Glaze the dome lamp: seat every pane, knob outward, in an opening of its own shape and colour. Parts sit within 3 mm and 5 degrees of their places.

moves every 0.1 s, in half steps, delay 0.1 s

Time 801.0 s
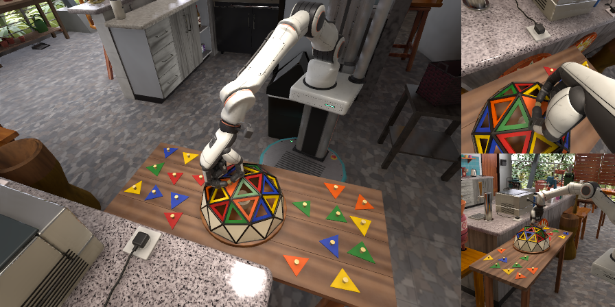C544 R490655372534593485407530476003t524548654i526582657m509563591r486559582l469559574e561558472

Rt500494500i499507499m500499505r500499503l500498503
Rt500496500m500500508l501497504
Rt500499501i500504500m499499510r501496505l500499503
Rm499500508r500497505l500500502
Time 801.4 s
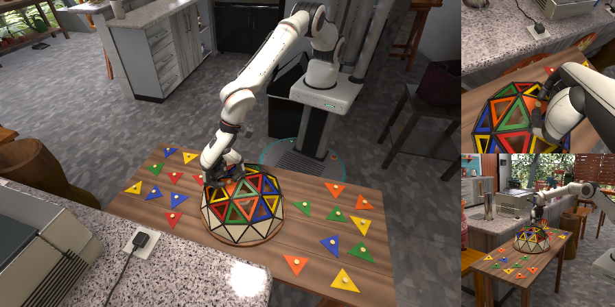C544 R490655372534593485407530476011t524543654i525589656m509562598r486558585l469556578e561558472

R497490501t500499500i499502500m500500503r500498504l500500502
R496478499m500500503r500500503l501500502
R486464503m500500502r500500502l501500502
R473448511499496502500r500501502l501500502
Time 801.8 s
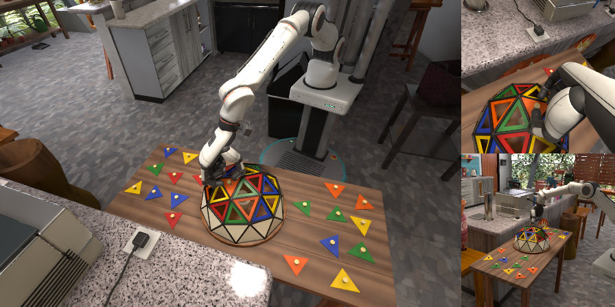C544 R489652371534593485407529476012t524543654i524591656m509561604r486555590l469556580e561558472

R458452528495486504500r500501502l500500502
R449474548492474504500r500501502l500500503
R447506563489468505500r500501502
R450524565488466507500
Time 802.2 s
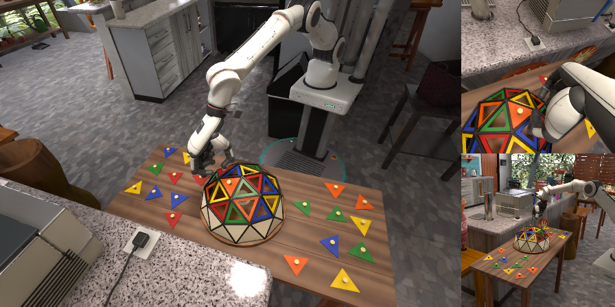C544 R480645379533593486411525462013t524542654i524591656m509561605r486556593l469556583e558556476

R457534562488464507500l501499501
R461544560489464505500
R463550557489466505500
R465554554488466507500
